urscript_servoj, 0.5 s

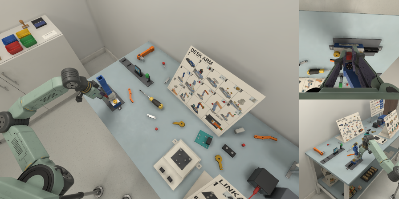R joints -66 95 65 118 81 95 157, 679 23 97, 25 -13 -96, 51 86 2, 15. Torso joints 591. Base. Camera 350 -393 795, 47 18 -86, 27 -96 -5
servoj([-1.1542, 1.6559, 1.1378, 2.0566, 1.4146, 1.6529, 2.7375])
rq_move(223)
set_torso([0.591])
set_base([0.000, 0.000, 0.0000])

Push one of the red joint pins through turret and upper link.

servoj([-1.1530, 1.6558, 1.1377, 2.0531, 1.4117, 1.6545, 2.7392])
rq_move(191)
set_base([0.000, 0.000, 0.0002])
